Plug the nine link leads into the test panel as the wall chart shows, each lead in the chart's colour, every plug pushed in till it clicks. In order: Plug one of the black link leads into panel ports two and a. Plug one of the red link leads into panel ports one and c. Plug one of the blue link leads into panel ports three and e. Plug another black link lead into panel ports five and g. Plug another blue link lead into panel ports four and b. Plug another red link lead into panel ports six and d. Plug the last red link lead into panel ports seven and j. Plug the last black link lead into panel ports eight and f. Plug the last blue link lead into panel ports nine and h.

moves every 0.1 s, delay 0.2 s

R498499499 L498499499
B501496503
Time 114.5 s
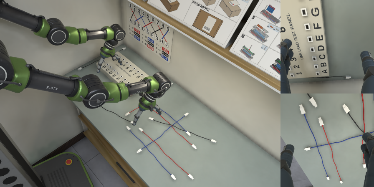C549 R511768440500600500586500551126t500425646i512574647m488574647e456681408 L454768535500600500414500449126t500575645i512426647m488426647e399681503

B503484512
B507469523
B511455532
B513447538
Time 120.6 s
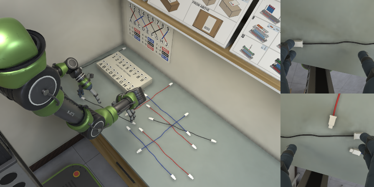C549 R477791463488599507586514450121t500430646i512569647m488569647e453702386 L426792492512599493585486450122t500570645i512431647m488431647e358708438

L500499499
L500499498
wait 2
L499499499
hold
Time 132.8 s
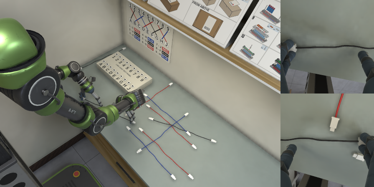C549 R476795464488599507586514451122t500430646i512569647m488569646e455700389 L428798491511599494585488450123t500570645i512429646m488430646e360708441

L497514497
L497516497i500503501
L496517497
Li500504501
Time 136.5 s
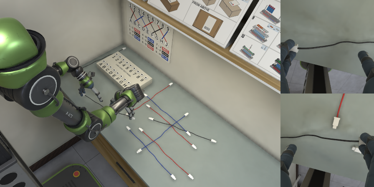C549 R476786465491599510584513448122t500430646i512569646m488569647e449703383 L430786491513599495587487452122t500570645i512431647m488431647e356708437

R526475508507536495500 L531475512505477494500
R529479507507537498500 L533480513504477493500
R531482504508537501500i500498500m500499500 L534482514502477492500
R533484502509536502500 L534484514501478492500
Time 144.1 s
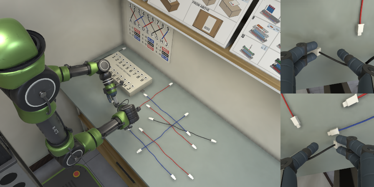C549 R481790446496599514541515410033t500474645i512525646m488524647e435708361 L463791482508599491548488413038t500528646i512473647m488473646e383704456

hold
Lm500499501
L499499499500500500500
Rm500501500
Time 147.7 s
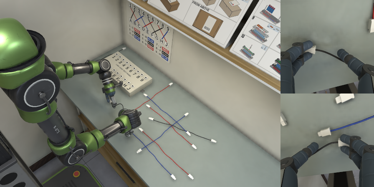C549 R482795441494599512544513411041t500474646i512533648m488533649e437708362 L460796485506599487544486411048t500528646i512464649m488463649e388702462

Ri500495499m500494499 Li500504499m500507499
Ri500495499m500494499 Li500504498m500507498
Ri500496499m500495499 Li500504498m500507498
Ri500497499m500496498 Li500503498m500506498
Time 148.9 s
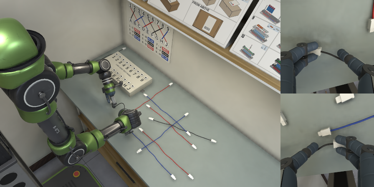C549 R482795441494599512544513411032t500474645i512523646m488524646e437708362 L460796485506599487544486411037t500528646i512475646m488474646e388702462

R498501498t500477500i500532499m500530499 Lt500522500i500468499m500472500
Rt500473500i500540497m500538497 Lt500527500i500460496m500463497
R498501497t500467499i500544494m500539495 L499500500t500533498i500456493m500459494
R498501497t500475499i500539491m500535493 Lt500525498i500463491m500466492
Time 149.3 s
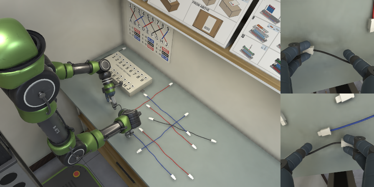C549 R482795441494599512544513411069t500458646i512544646m488544646e437708362 L460796485506599487544486411073t500544646i512454647m488454647e388702462

Rt500485499i500528491m500527492 L499501501t500513499i500473491m500476493
R498501498t500496500i500516494m500516495 Lt500503500i500485494m500489496
R499501497i500507497m500507498 Lt500499501i500493497m500497499
R499501497i500499501m500500501 L499500501i500500501m500503502
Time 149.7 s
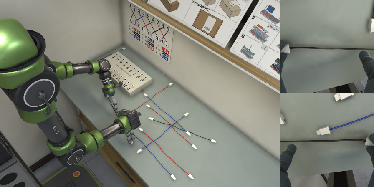C549 R481796441494599512544514411126t500429645i512586640m488584640e436708362 L460796485506599487544485411126t500572645i512415640m488415640e388701462

R499501496i500494503m500497502 Li500503502m500506504
R498501497i500491505m500495503 L498500501i500506502m500508504
R498501497i500488506m500494503 L498501500i500507502m500509504
R498501498i500487506m500493503 Li500508503m500510504
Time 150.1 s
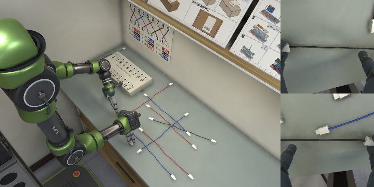C549 R481796440494599512544514411126t500430645i512586640m488582642e436708362 L460796485507599487544485412126t500571645i512417642m488418642e388701463

R498501498i500486505m500493502 L499501499i500507503m500510504
R498501498i500487504m500495501 Li500507503m500509503
R498501498i500488503m500497500 L499500500i500506502m500508502
R498501497i500490502m500499499 L499501500i500505502m500507502
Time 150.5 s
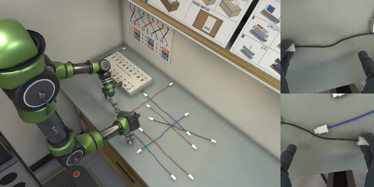C549 R480797439494599512544513411126t500430645i512575645m488571647e436708361 L460797486506599487544486411126t500571645i512426645m488427646e388701463

Ri500491502 Li500504501m500506501
hold
Rm500505498 Lm500504501
R499500499i500495502m500507498
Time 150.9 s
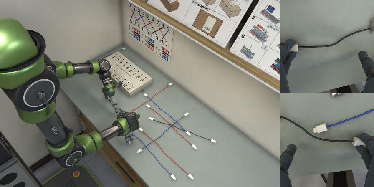C549 R480797439494599512544513411119t500430645i512568646m488565647e435708361 L460797486506599488544486411122t500571645i512431647m488432647e389701463

Lm500502501
Ri500496502m500508498
Rm500508498 Lm500501501
Rm500508498
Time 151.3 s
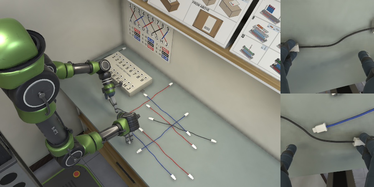C549 R480797439494599512544513411120t500430645i512568647m488566647e435708361 L460797486506599488544486411121t500571645i512432647m488433647e389701463

Ri500497501 Lm500501500
Li500500499
Ri500502499m500499500 Lm500501500
Ri500503499m500497501 Li500499500
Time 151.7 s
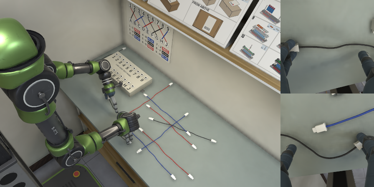C549 R480797439494599512544513411122t500430645i512564649m488575645e435708361 L460797486506599488544486411121t500571645i512432647m488432647e389701463

Ri500504498m500496501
Ri500505498m500495502 Lm500500501
Ri500506498m500494502 Lm500500501
Ri500507498m500493502 Lm500501500
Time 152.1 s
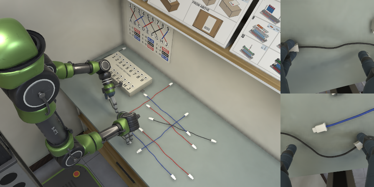C549 R480797439494599512544513411122t500430645i512564648m488574645e435708361 L460797486506599487544486411122t500571645i512431647m488432647e389701463

Ri500508498m500493502 Lm500501500
Ri500508497m500492502
Ri500508497
Ri500508497m500492503 Lm500500499
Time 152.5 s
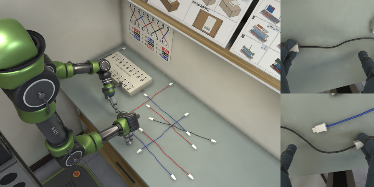C549 R480797439494599512544513411122t500430645i512566648m488573645e435708361 L460797486506599487544486411122t500571645i512431647m488432647e389701463

Ri500509497m500492503
Rm500492503 Lm500499500
Rm500492503
Ri500507498m500492502
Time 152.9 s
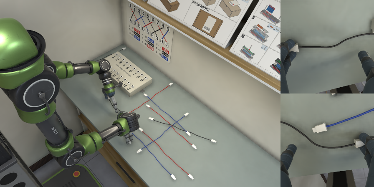C549 R480797439494599512544513411122t500430645i512568647m488571646e435708361 L460797486506599487544486411122t500571645i512431647m488432646e389701463

hold
Ri500500501m500499500 Li500508500m500491497
Ri500498501m500502500 Li500512501m500485494
Ri500496501m500504499 Lm500481492
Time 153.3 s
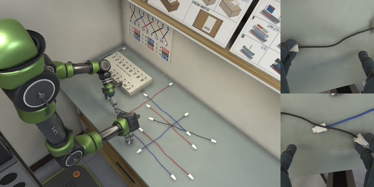C549 R480797439494599512544513411122t500430645i512576644m488562648e435708361 L460797486506599487544486411122t500571645i512431647m488431647e389701463

Ri500495501m500504499 Li500509502m500479490
Ri500494501m500505498 Li500504501m500486493
Ri500494502m500506498 Lm500496498
Ri500494502m500507498 Lm500503502
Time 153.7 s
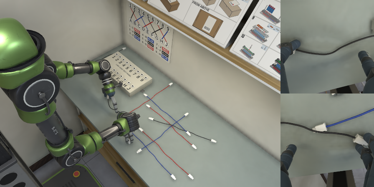C549 R480797439494599512544513411122t500430645i512574645m488563648e435708361 L460797486506599487544486411126t500571645i512442648m488412639e389701463

Ri500493503m500508498 Lm500506504
Rm500509498
Ri500492503m500509497 Lm500503502
Ri500491503m500509497
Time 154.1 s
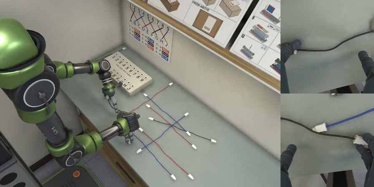C549 R480797439494599512544513411122t500430645i512573645m488565648e435708361 L460797486506599487544486411126t500571645i512443648m488412640e389701463

Ri500490503
Ri500489503m500509496
Ri500489503m500510496
Ri500489503
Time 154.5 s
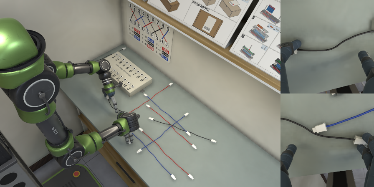C549 R480797439494599512544513411122t500430645i512572646m488566648e435708361 L460797486506599487544486411125t500571645i512443648m488414641e389701463

Ri500490501m500507499
Ri500488502m500509498
Rm500510498
Rm500514495
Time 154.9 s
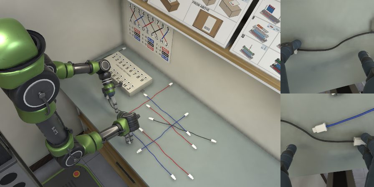C549 R480797439494599512544513411121t500430645i512569646m488567647e435708361 L460797486506599487544486411125t500571645i512443648m488414641e389701463

Rm500517493
Ri500495501m500517491
Rm500510495
Rm500501500
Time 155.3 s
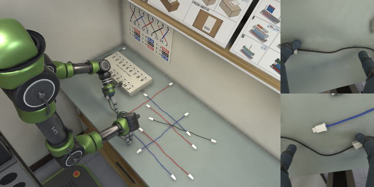C549 R480797439494599512544513411124t500430645i512560648m488582643e435708361 L460797486506599487544486411125t500571645i512443648m488414641e389701463

Rm500496503
Rm500495503
Rm500496502
hold
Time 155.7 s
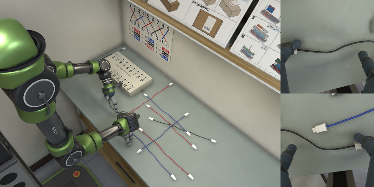C549 R480797439494599512544513411125t500430645i512559648m488586641e435708361 L460797486506599487544486411125t500571645i512443648m488414641e389701463

hold
R500494499i500510499m500485504 L499493499i500488499m500517506
R499488499m500486504 L499487499
R499484499i500509499 L499483499
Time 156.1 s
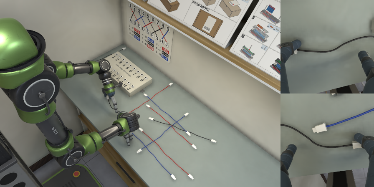C549 R480797439494599512544513411124t500430645i512559648m488583642e435708361 L460797486506599487544486411125t500571645i512443648m488414641e389701463

R499484499 L499484499i500496499
R499486499500498500500 L499487501501499500500
R500490498500496501500 L500491504
R500494499
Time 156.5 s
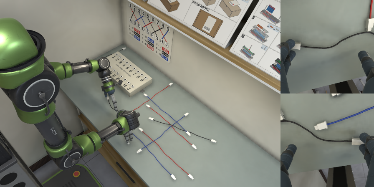C549 R480793438494599512544513411122t500430645i512569647m488570646e434708359 L460792486506599487544486411123t500571645i512431647m488430647e386702461

R500497499
R500499500501499500500 L499499501
hold
R499499499
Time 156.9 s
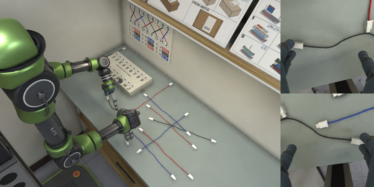C549 R480791438493599512547514413122t500430645i512569647m488570646e434708359 L460791487506599488545486412123t500571645i512431647m488431647e386703461

L499499499
hold
hold
R497503504499509500500 L496504491499507500500
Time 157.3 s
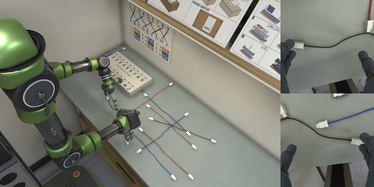C549 R480791438493599513548514413122t500430645i512569647m488570646e434708359 L460791487507599488545486412123t500571645i512431647m488431647e386703461

R495506507499517499500 L492509485499513500500
R495508507499517499500 L492510485499513500500
R496506503 L495508491
R498506501 L498505496
R499506499 L499505499
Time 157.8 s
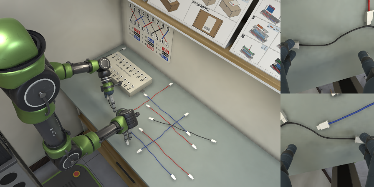C549 R479793440495599512536513408122t500430645i512569647m488570646e433708358 L458793484505599487536486408123t500571645i512431647m488431647e386702461

R500506500 L499505500
R499506499 L499506500
R499506499 L499506499
R499506498 L498507499
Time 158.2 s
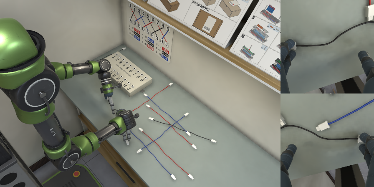C549 R479795440496599512533513406122t500430645i512569647m488570646e433708358 L458795483505599486534485407123t500571645i512431647m488431647e388702462

R499507498 L498507499
R499508499 L498509498
R499510499 L497511498i500501500
R498512499 L497513498
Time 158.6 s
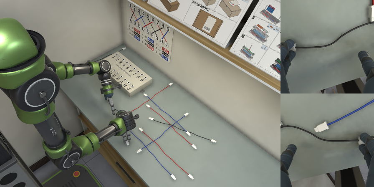C549 R479797440496599512533513406122t500430645i512569647m488570646e433708359 L458797483505599487534486407123t500571645i512430647m488430646e388701462

R498514498m500499501 L497515498m500502501
R498516497 L496517498
R498516497m500498501 L496517498497500500500i500502501
R498517497i500498501 L495519498
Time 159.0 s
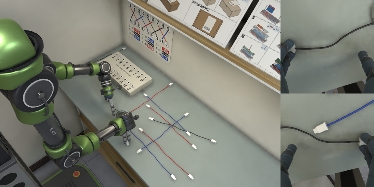C549 R479798440497599511533511406123t500430645i512570646m488570646e434708360 L458798483504599489534488407124t500570645i512430646m488429646e390701463

Rm500498502 Lm500503502
R497514497i500498501m500498502 L495515498i500503502
R498509497 L496510499m500504502
R498503498m500497502 L497503499
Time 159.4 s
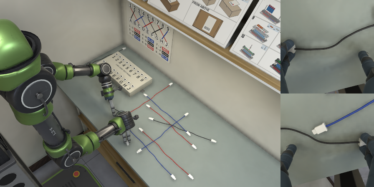C549 R479799440499600509532508406123t500430645i512570646m488570646e435708361 L458799483503600494534493406124t500570645i512430646m488430646e390700462

R498497499 L497498499m500504502
R499492500 L498493499m500504502
R499489500 L499490499m500504502
R499488501 L499489499m500504502
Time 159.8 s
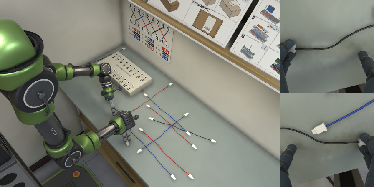C549 R479799440498600508532509406122t500430645i512569646m488569647e434709360 L458799483503600493534492406123t500570645i512430646m488430646e389702461

R499490500 L499490499i500502501
hold
Lm500501500
Rm500500499 Li500499500m500499500
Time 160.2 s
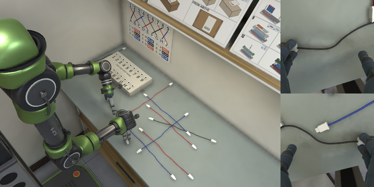C549 R479796440496599512533513406121t500430645i512568647m488568648e433709358 L458796483504599488534487407120t500570645i512433648m488433648e388702462

Ri500501500 Li500498499
Rm500501499 Lm500499499
Li500498499m500499499
Ri500501499m500501500 Li500498499
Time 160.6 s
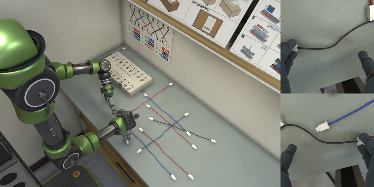C549 R479795440496599512533513406120t500430645i512568647m488568647e433708358 L458795483504599487534486407121t500570645i512433648m488433648e388702462

Li500498499m500499499
Ri500501499 Li500498499
hold
R499499499i500501500 L499499500
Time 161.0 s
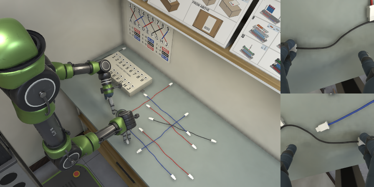C549 R479795440496599512533513406122t500430645i512569647m488569647e433708358 L458795483504599487534486407122t500570645i512431647m488431647e388702462

R499494499 L500494500
R499487499 L500488499
R498480501 L500481497
R498477503 L500477496
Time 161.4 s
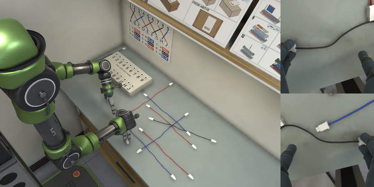C549 R479795440496599512533513406122t500430645i512570646m488569647e433708358 L458795483504599487534486407123t500570645i512431646m488431646e388702462

R498482503 L500482496
L500489497m500500501
hold
hold
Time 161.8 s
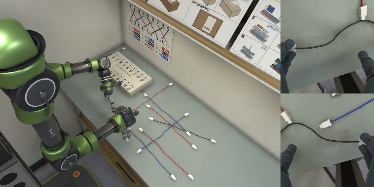C549 R479788441496599512533513406122t500430645i512570646m488569647e431708357 L458789482504599487534486407123t500570645i512430646m488431646e385703459

Ri500499500m500499500
Li500501500m500501500
R499498499
R499492500502502498500 L500495499503497498500m500501500
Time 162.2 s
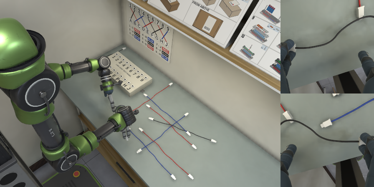C549 R478788441496599512533513406122t500430645i512569646m488569647e431708356 L458788482504599487534486407123t500570645i512430646m488430647e385703459

R500484501503505497500 L502489500506493495500m500501500
R505475504504510495500i500501500 L506480502510484493500
R510468507505515494500 L510474505511475491500i500499500
R515467511506519494500 L513473509510468492500
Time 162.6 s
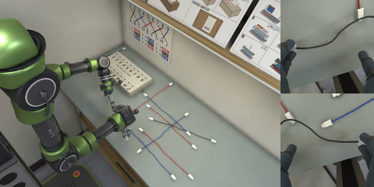C549 R479786441497599514531514406121t500430645i512568647m488569647e430708355 L459787482506599489536488408122t500570645i512431646m488431647e382704457

R518471514507521495500 L514475512507464492500
R520477516507522497500 L513479516503462492500
R521482516507522498500 L512481519500462491500
R521485516507521499500 L509483521498462490500
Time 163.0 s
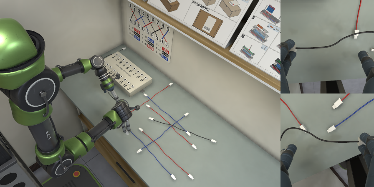C549 R483776444506598519514518403122t500430645i512569647m488569646e427708352 L462779485516599504562493422122t500570645i512431647m488431647e373707450

R521486515508520499500m500501500 L506484522496463490500m500500499
R521486514509519500500 L503484523495463489500
R520487513510519500500 L501485523494464487500
R520488513511518500500 L498485524493465486500i500499500
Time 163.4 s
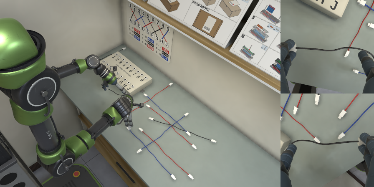C549 R490771450513596524491526404122t500430645i512569647m488569646e428708352 L466773492522597511588485455122t500570645i512431647m488431647e368708446

R520488514511517500500m500499500 L496485524492466484500
R520487515512516500500 L492483525491466483500m500500501
R520486515513515500500 L489482524492467482500
R518485514512513500500m500500501 L488482520493472483500
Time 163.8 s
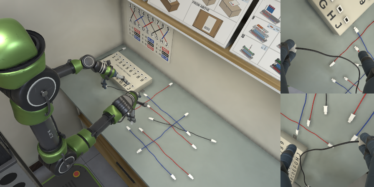C549 R497767455518593532471536411122t500430645i512569647m488570646e429708354 L466768500531594514595469495123t500571645i512431647m488431646e363708443

R515485512511510499500 L489483516495478485500
R510488508507506499500 L492488510497486490500
Rm500499500
hold
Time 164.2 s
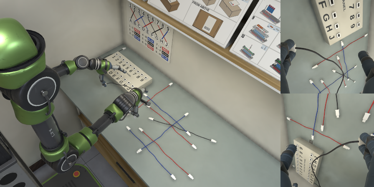C549 R504762460524588541458547423122t500430645i512569647m488570647e431708356 L463762507543588518584453529123t500570645i512430647m488430647e358708439

Lm500501501
Rm500499500
L499499499500500500500
Li500501500m500502500
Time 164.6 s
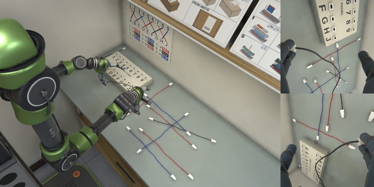C549 R505760461525587543456550425122t500430645i512569647m488569647e431708356 L463761509546587520579450534123t500570645i512430647m488430647e356708438

hold
hold
Rm500499500
Li500499500
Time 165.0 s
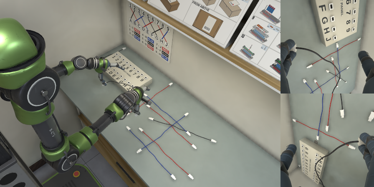C549 R505760461525587543457550425122t500430645i512569647m488569647e431708356 L462761509546587520579450534122t500570645i512432647m488431647e356708438

R499499499t500507500m500500499 Lt500493500m500499500
R499499498t500512500m500501500 L498500499t500488500
R498499497t500512500 L497500499t500488500
R497500496t500511500 L496500498t500489500
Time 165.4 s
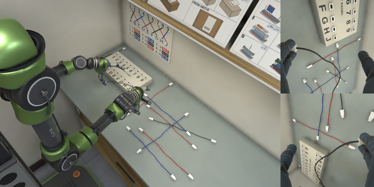C549 R505760461525587543457550425121t500431646i512569647m488569646e431708356 L462761509546587520579450534121t500569646i512432647m488432647e356708438

R496500496t500511500 L496500497t500489500
R496500496t500512500 L496500497t500488500
R496500497t500511500 L496500497t500489500
R497500497t500511500 L496500497t500489500
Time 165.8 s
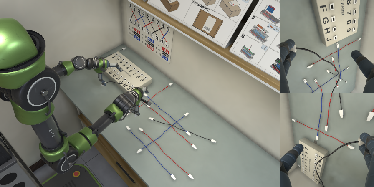C549 R504761460525587543457550425106t500446646i512569647m488570647e430708355 L462761508546587520579450534107t500555646i512431647m488431647e356708438

R497500497t500512500 L496500497t500488500
R497500496t500512500 L496500497t500488500
R496500496t500512500 L496500497t500488500
R496500496t500512500 L496500496t500488500
